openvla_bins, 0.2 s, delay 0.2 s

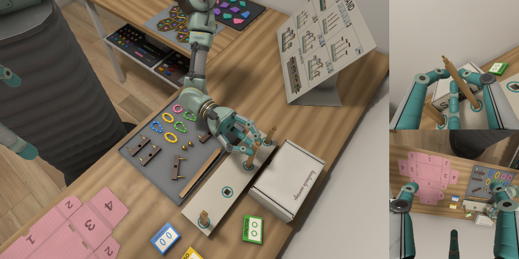R -281 -7 312, 3 52 86, 87 -44 23, 142, tips 0 -82 147, 71 41 147, -71 41 147. L 157 46 613, 68 61 -41, -73 60 -33, 17, tips 0 17 147, 14 -9 145, -14 -8 145. Base. Camera 690, -3 -52 -86

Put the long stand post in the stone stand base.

128 128 128 128 128 128 255 128 128 128 128 128 128 128 128 128 128 128 128 128 128 128 83 128 129 127 128 128 128 127 128 128 128 128 128
